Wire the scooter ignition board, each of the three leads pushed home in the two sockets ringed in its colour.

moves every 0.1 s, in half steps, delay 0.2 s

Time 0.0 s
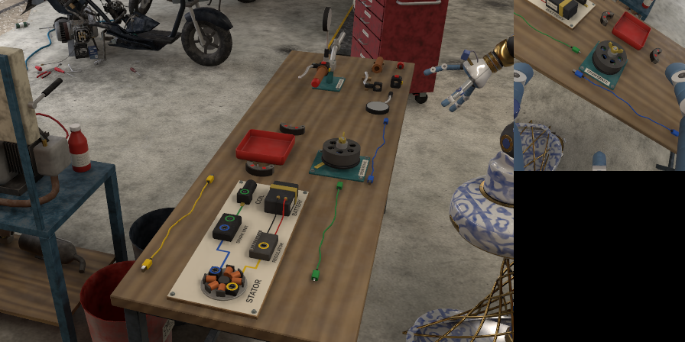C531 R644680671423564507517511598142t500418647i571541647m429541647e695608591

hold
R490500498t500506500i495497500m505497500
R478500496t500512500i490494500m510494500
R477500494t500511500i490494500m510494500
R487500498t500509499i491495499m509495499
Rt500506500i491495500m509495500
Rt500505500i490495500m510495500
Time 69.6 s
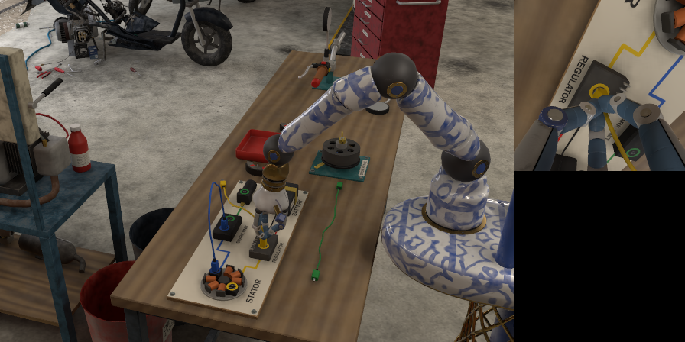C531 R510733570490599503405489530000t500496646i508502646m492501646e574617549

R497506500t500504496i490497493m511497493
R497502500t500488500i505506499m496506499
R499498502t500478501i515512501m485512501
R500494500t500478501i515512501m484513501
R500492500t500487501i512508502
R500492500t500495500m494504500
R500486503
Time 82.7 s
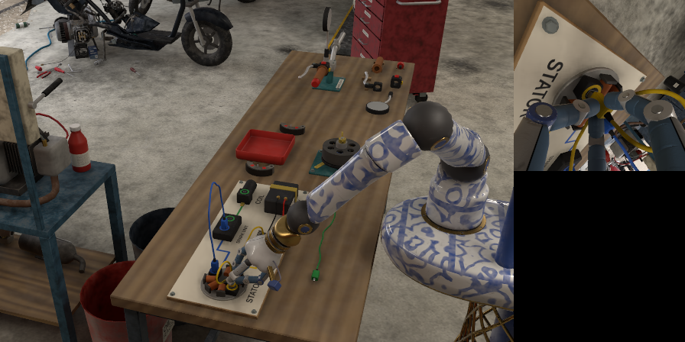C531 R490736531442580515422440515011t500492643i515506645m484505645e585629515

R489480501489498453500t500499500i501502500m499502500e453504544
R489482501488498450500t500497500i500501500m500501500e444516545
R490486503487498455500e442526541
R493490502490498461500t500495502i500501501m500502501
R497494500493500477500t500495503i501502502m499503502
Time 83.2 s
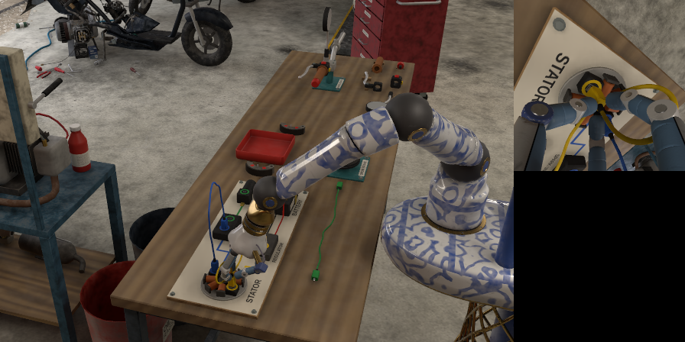C531 R489732531472596508406471518015t500488643i516507645m484506645e576629524

R500498500497500490500t500495503
Rt500496502i501502501m499502501
hold
Rt500502500i497499500m503499500
R500502503t500504500i496497500m504498500
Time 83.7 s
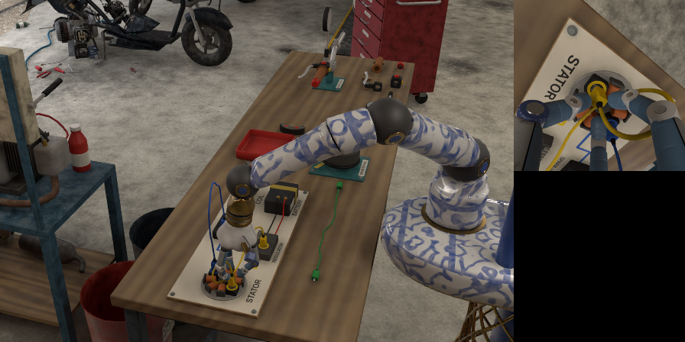C531 R489731531490599503402489519023t500480646i517510647m483509647e569633529

R499502504t500504500i496497500m504498500
Rt500504500i495497500m505498500
Rt500504500i495498500m505498500
Rt500504500i495497500m505498500
R500502500t500504501i495497500m505497500
Rt500504501i495497500m505497500
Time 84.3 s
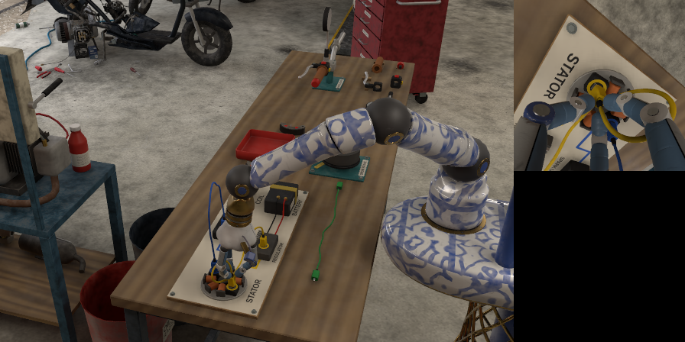C531 R488732531490599503402489519011t500486646i511506647m488507647e569633529

Rt500505500i499499499m505497500
R502504501t500503499i497499499m502499499
R503506500t500508496i490495494m509495494
R503510500t500512493i483491490m515491490
R503514500t500516491i479488486m520488486
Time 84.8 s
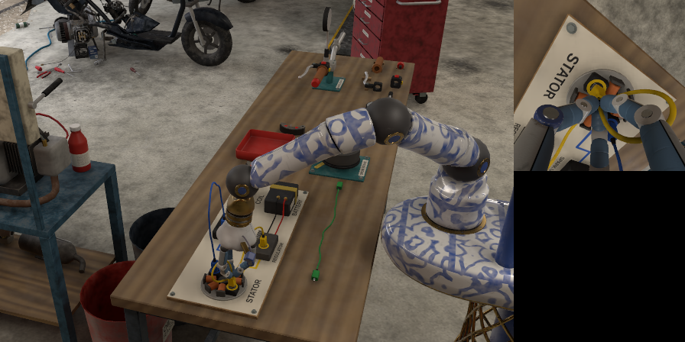C531 R488732531489599503402489519003t500491648i509505648m492505648e569633529

R502516501
R500520500
R500522500
R502520501
R503524500
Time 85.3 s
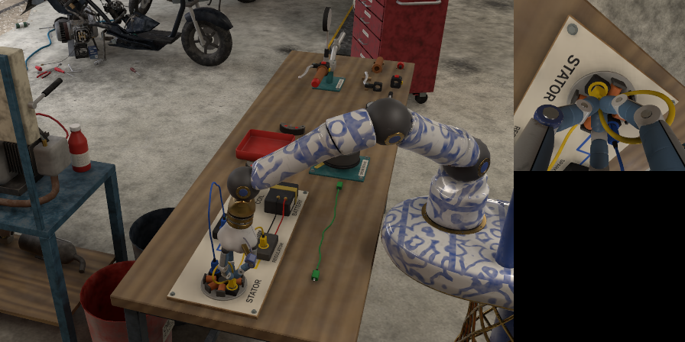C531 R489733531489599502402489519001t500492647i508504647m492504647e568634529

R503528500
R503530500
hold
hold
R504520501
R504512501
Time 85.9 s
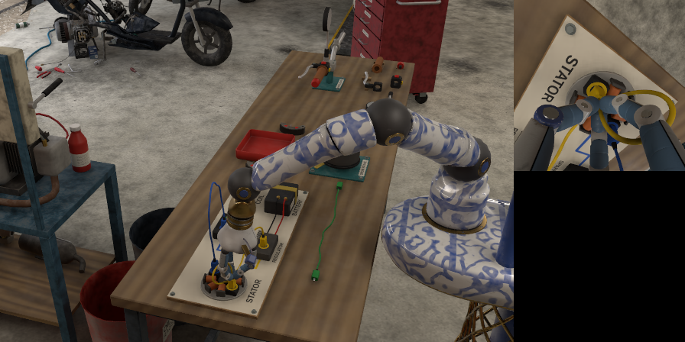C531 R489733531488599502403488519001t500492647i508504647m492504646e568634529

R504502501
R504494501
R503492500
R502490501m520489487
R502496501
